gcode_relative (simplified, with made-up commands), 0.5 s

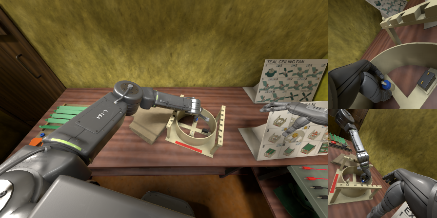R 450 -302 1083, 11 28 -95, 71 65 27, 81, tips 13 -10 103, 18 89 104, 3 90 105, -11 90 102, -24 88 86. L 589 -73 849, -2 -3 -100, -94 34 1, 20, tips 13 -17 104, 13 -62 106, 6 -37 61, -8 -34 52, -18 -33 47. Base. Head 14 49. Camera 130 17 1417, 64 16 -75, 24 -97 0

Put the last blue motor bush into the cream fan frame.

T2 G91 G1 X0.3 Y1.3 Z81.4 A0.0 B0.0 C6.6 S20.1
T2 M100 (ring) 0.1 0.0 2.8
T2 M100 (little) 0.1 -0.1 1.9
